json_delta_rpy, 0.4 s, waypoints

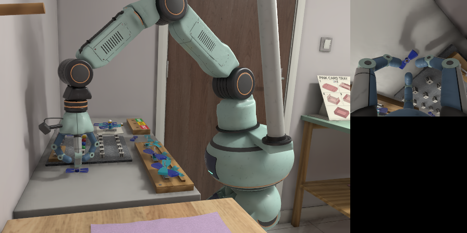R 483 239 23, 1 0 -100, 25 -97 0, 32, tips 0 -24 133, 21 12 132, -20 12 132. Base. Camera 333 1022 314, -15 -97 -19, -99 14 4

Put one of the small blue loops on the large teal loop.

{"arm": {"position": {"x": 0.0, "y": -3.0, "z": -8.4}, "rotation": {"roll": 0.0, "pitch": 0.0, "yaw": -12.7}, "grip": 0.23, "thumb": {"thumb_x": 0.0, "thumb_y": 0.1, "thumb_z": 0.0}, "index": {"index_x": 0.0, "index_y": -0.1, "index_z": -0.2}, "middle": {"middle_x": -0.3, "middle_y": 0.1, "middle_z": 0.2}}, "base": {"forward": -0.2, "left": 0.0, "turn_left": 0.0}}
